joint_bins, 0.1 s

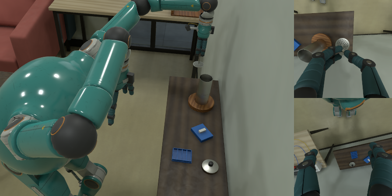R joints 151 54 -69 113 134 -98 8, 303 -30 297, 0 0 -100, 0 100 0, 126, tips 0 -75 146, 12 74 147, -12 74 147. L joints 150 102 -113 81 -73 99 102, 475 517 198, 0 0 -100, -10 100 0, 3, tips 0 11 145, 12 -9 147, -12 -10 146. Torso joints 378. Base. Camera 582 -670 950, -21 71 -67, 95 31 3

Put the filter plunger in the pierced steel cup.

128 128 128 128 128 128 128 255 128 128 128 128 128 128 128 128 128 129 121 132 125 131 132 133 0 128 128 128 128 128 128 128 128 128 128 128 128 128
